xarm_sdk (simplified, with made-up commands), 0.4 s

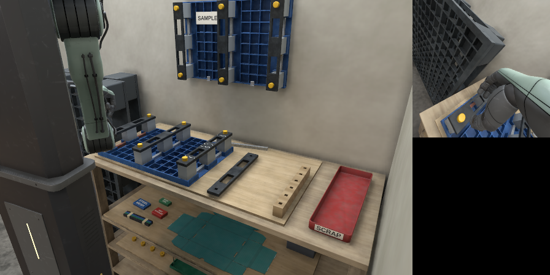R 490 376 1001, 0 0 -100, 96 28 0, 55, tips 20 18 149, 31 92 150, 8 93 150, -13 48 80. Base. Camera -500 -614 1447, 83 39 -40, 41 -91 -3
arm.set_servo_cartesian([490.4, 375.8, 1001.4, 179.8, 0.2, 106.0])
arm.set_gripper_position(407)
arm.move_thumb(19.7, 18.2, 148.8)
arm.move_index(30.6, 92.4, 150.1)
arm.move_middle(7.8, 92.5, 149.9)
arm.move_ring(-13.2, 48.2, 80.3)
base.move(0.0, 0.0, 0.0)

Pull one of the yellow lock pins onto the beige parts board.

arm.set_servo_cartesian([461.7, 376.9, 952.2, 180.2, 0.0, 109.7])
arm.set_gripper_position(372)
arm.move_thumb(19.8, 21.9, 148.3)
arm.move_index(30.4, 88.4, 149.6)
arm.move_middle(7.8, 88.7, 149.4)
arm.move_ring(-13.2, 48.3, 78.8)
